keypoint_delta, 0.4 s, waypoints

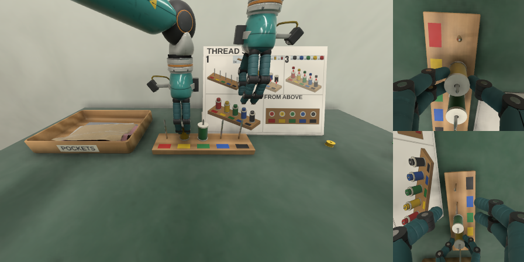R 123 94 327, -1 100 1, -1 1 -100, 44, tips 0 -31 146, 12 30 147, -12 30 147. L -35 192 337, 1 100 0, 1 0 100, 22, tips 0 20 145, 12 -20 146, -12 -19 147. Base. Head 3 32. Camera 258, 0 53 85, 100 0 0

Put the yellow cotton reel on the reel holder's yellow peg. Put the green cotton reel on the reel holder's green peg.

R500500500500500505500500496t500500500i500500500m500500500 L500504500500500505500500496t500502500i500498500m500498500
